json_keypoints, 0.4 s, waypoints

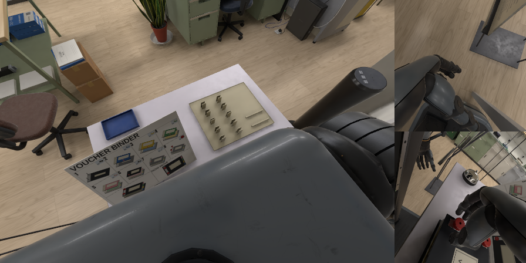R 107 -6 785, 2 2 -100, 3 100 2, 38, tips 17 19 124, 26 74 125, 6 74 124, -13 40 66. L -86 326 582, 69 -11 -72, 56 -54 62, 96, tips 17 13 122, 29 -106 123, 6 -107 125, -18 -107 121. Base. Head -25 66. Camera 104 -25 1502, 37 -17 -91, -42 -91 0
{"right": {"points": [104.6, -8.1, 905.2, 106.2, -35.3, 784.8, 108.1, 22.7, 785.7], "thumb": [16.8, 19.4, 123.7], "index": [26.0, 74.4, 124.6], "middle": [5.6, 73.6, 124.1], "ring": [-13.1, 40.0, 66.2]}, "left": {"points": [-169.0, 338.8, 668.1, -53.7, 294.2, 618.1, -119.1, 357.2, 545.9], "thumb": [16.9, 12.7, 121.9], "index": [29.1, -106.0, 123.5], "middle": [5.6, -106.9, 124.6], "ring": [-18.0, -107.0, 121.0]}, "base": [0.0, 0.0, 0.000], "head": [-0.437, 1.151]}

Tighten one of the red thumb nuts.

{"right": {"points": [104.3, -8.8, 969.6, 105.9, -36.0, 849.1, 107.8, 22.1, 850.1], "thumb": [17.0, 19.5, 123.8], "index": [26.4, 74.7, 124.5], "middle": [5.6, 74.5, 124.1], "ring": [-13.3, 40.2, 65.6]}, "left": {"points": [-169.0, 338.7, 668.1, -53.7, 294.1, 618.2, -119.1, 357.0, 545.9], "thumb": [16.8, 12.6, 122.0], "index": [29.1, -105.9, 123.5]}}
